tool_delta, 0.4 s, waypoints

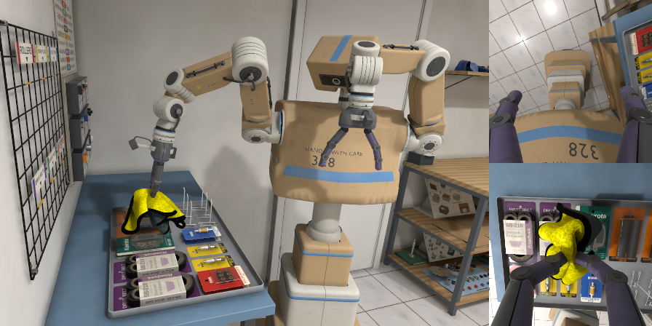R -234 355 880, -17 98 -11, -34 4 94, 4, tips 0 -10 145, 0 11 146. L 294 227 841, 0 100 0, -100 0 -1, 126, tips 0 75 146, 0 -74 147. Base. Camera 566, 2 28 96, 100 -7 0

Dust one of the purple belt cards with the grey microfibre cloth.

R489457584501492500496t500525486i500464477 L500500500 B500500500
